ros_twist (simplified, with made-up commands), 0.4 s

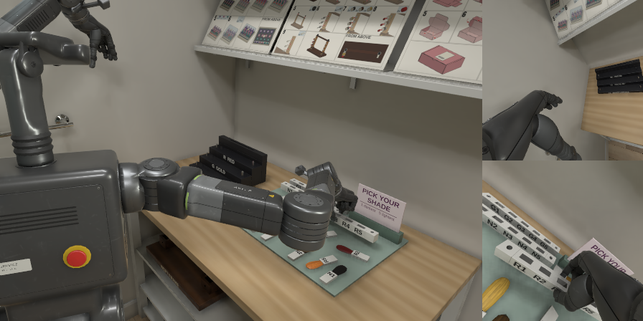R 142 -792 58, 4 -11 -99, 35 -93 12, 11, tips 15 29 124, 16 65 125, 7 44 64, -10 41 57, -22 41 52. L 510 -123 509, 7 -4 -100, -86 50 -8, 96, tips 15 12 123, 21 -106 124, 4 -106 125, -13 -107 122, -28 -104 102. Base. Camera -660 -179 650, 87 -30 -39, -31 -95 3

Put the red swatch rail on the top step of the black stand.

right_twist: {linear: {x: 0.014, y: 0.006, z: 0.017}, angular: {x: 0.00, y: 0.00, z: 0.00}}
right_gripper: {position: 0.000}
right_thumb: {thumb_x: 0.000, thumb_y: 0.000, thumb_z: 0.000}
right_index: {index_x: 0.000, index_y: 0.000, index_z: 0.000}
right_middle: {middle_x: 0.000, middle_y: 0.003, middle_z: -0.001}
right_ring: {ring_x: -0.002, ring_y: 0.007, ring_z: -0.005}
right_little: {little_x: 0.000, little_y: 0.000, little_z: 0.000}
left_twist: {linear: {x: 0.000, y: 0.000, z: 0.000}, angular: {x: 0.00, y: 0.00, z: 0.00}}
left_gripper: {position: 0.096}
left_thumb: {thumb_x: 0.000, thumb_y: 0.000, thumb_z: 0.000}
left_index: {index_x: 0.000, index_y: 0.000, index_z: 0.000}
left_middle: {middle_x: 0.000, middle_y: 0.000, middle_z: 0.000}
left_ring: {ring_x: 0.000, ring_y: 0.000, ring_z: 0.000}
left_little: {little_x: 0.000, little_y: 0.000, little_z: 0.000}
cmd_vel: {linear: {x: 0.000, y: 0.000}, angular: {z: 0.000}}
